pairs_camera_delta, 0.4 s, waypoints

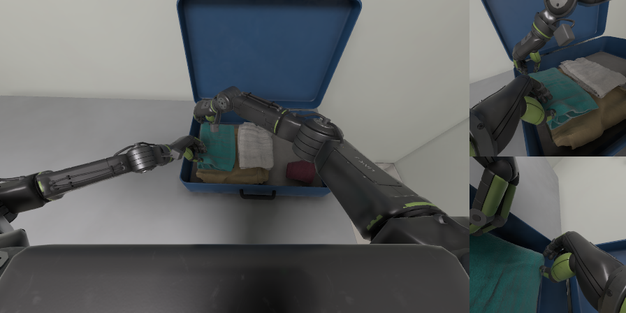R -123 -150 740, -2 27 96, -95 -30 7, 21, tips 15 29 124, 21 65 125, 4 65 125, -13 66 122, -27 67 109. L -125 -5 648, 50 42 76, -16 90 -40, 21, tips 15 -29 125, 21 -65 126, 4 -65 126, -13 -65 121, -28 -68 109. Base. Head 0 59. Camera 1408, 0 -52 -85

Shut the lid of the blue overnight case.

R: position x=+1 y=-4 z=-11 grip=+6 thumb thumb_x=+0 thumb_y=-3 thumb_z=+0 index index_x=+0 index_y=+2 index_z=+0 middle middle_x=+0 middle_y=+3 middle_z=+0 ring ring_x=+0 ring_y=+1 ring_z=+0 little little_x=+0 little_y=+3 little_z=+0 | L: position x=-4 y=-6 z=-10 grip=+5 thumb thumb_x=+0 thumb_y=+3 thumb_z=+0 index index_x=+0 index_y=-1 index_z=+0 middle middle_x=+0 middle_y=-2 middle_z=+0 ring ring_x=+0 ring_y=-1 ring_z=+0 little little_x=+0 little_y=-1 little_z=+0 | base forward=+0 left=+0 turn_left=+0.0
